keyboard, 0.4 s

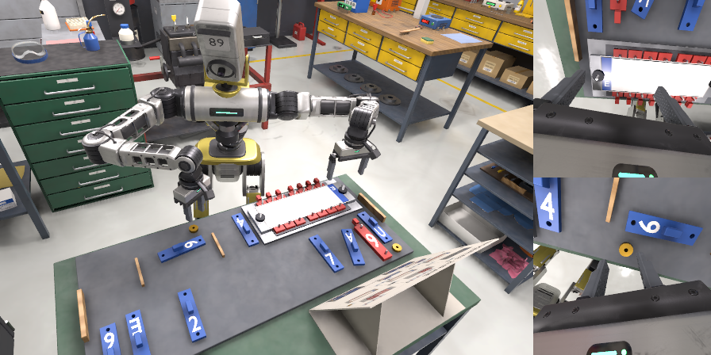R -173 761 737, 1 100 0, -54 1 -84, 45. L 313 675 871, 0 100 0, -95 0 -32, 110. Base. Camera 860, 4 63 77, 100 -7 0

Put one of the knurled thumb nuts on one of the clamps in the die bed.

R> a7 f22 s1
